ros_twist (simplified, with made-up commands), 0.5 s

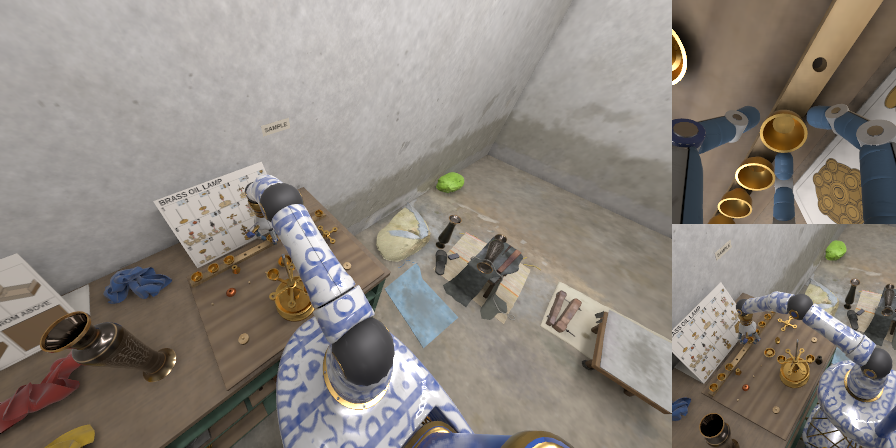R 662 -42 51, 0 0 -100, 100 -3 0, 47, tips 0 -32 146, 27 16 147, -27 16 146. Base. Camera 3 104 826, 53 -40 -75, -60 -80 0

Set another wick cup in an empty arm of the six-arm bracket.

twist: {linear: {x: 0.000, y: 0.000, z: -0.002}, angular: {x: 0.00, y: 0.00, z: 0.00}}
gripper: {position: 0.037}
thumb: {thumb_x: 0.000, thumb_y: 0.010, thumb_z: 0.000}
index: {index_x: -0.012, index_y: -0.004, index_z: -0.001}
middle: {middle_x: 0.008, middle_y: -0.004, middle_z: 0.000}
cmd_vel: {linear: {x: 0.000, y: 0.000}, angular: {z: 0.000}}
